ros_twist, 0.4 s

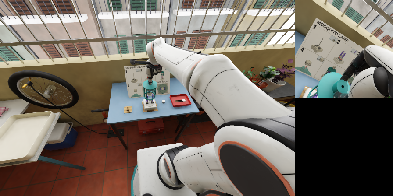R 556 42 1178, -1 0 -100, 99 -14 -1, 14, tips 23 42 176, 22 92 178, 9 64 89, -15 61 80, -31 59 72. Base. Head -9 49. Camera 18 145 1615, 65 -10 -75, -15 -99 0

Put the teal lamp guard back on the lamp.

twist: {linear: {x: -0.003, y: -0.002, z: -0.106}, angular: {x: 0.00, y: 0.00, z: 0.00}}
gripper: {position: 0.001}
thumb: {thumb_x: -0.003, thumb_y: 0.000, thumb_z: 0.000}
index: {index_x: 0.000, index_y: 0.000, index_z: 0.000}
middle: {middle_x: 0.000, middle_y: 0.000, middle_z: 0.000}
ring: {ring_x: 0.000, ring_y: 0.000, ring_z: 0.000}
little: {little_x: 0.000, little_y: 0.000, little_z: 0.000}
cmd_vel: {linear: {x: 0.000, y: 0.000}, angular: {z: 0.000}}
head: {pan: 0.00, tilt: 0.00}
